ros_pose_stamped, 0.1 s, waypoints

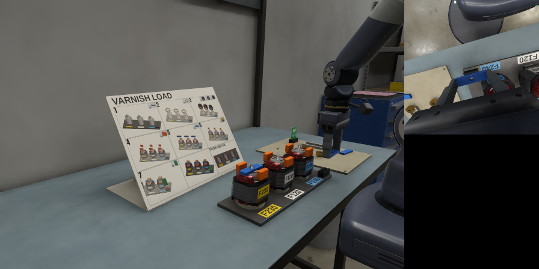R 292 -118 86, 0 -1 -100, -3 100 -1, 69. Base. Camera 8 691 331, 70 -67 -25, -70 -72 0
pose: {position: {x: 0.2922, y: -0.1180, z: 0.0865}, orientation: {x: 0.016, y: -1.000, z: 0.005, w: 0.002}}
gripper: {position: 0.0691}
base: {forward: 0.0000, left: 0.0000, turn_left: 0.000}

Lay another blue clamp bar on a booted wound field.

pose: {position: {x: 0.2931, y: -0.0475, z: 0.1088}, orientation: {x: 0.024, y: -1.000, z: -0.003, w: 0.002}}
gripper: {position: 0.0621}
base: {forward: -0.0001, left: -0.0001, turn_left: 0.000}
